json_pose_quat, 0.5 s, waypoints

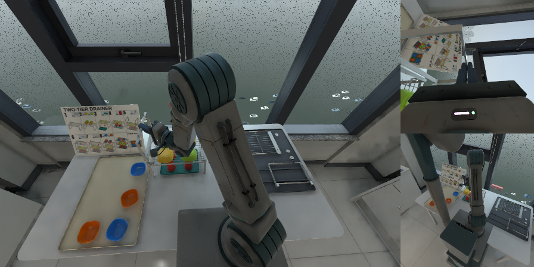R 477 374 314, 54 84 -2, 0 2 100, 2. Base. Camera 2 146 791, 66 -4 -75, -6 -100 0
{"arm": {"position": [0.477, 0.374, 0.314], "rotation": [0.199, 0.198, 0.685, 0.672], "gripper": 0.002}, "base": [0.000, 0.000, 0.000]}

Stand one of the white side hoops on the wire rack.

{"arm": {"position": [0.476, 0.377, 0.304], "rotation": [0.198, 0.198, 0.684, 0.674], "gripper": 0.000}}
